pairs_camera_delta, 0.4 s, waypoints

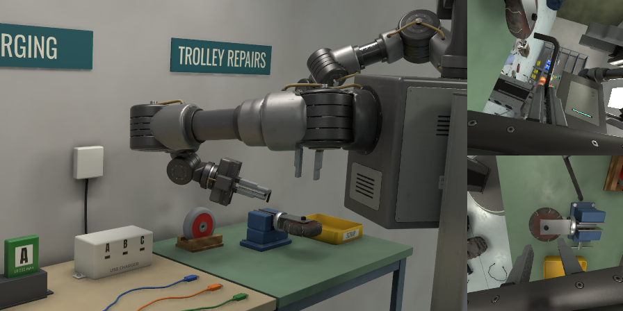R 190 47 1651, -6 99 15, -87 -12 47, 40. L 71 93 1575, 94 30 -18, 28 -95 -13, 6. Base. Camera 1352, 6 -99 -15

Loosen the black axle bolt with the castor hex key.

R: position x=+0 y=+0 z=+0 | L: position x=+65 y=+9 z=-6 rotation rx=-6.8 ry=+0.8 rz=-11.1 grip=-5 | base forward=+0 left=+0 turn_left=+0.0
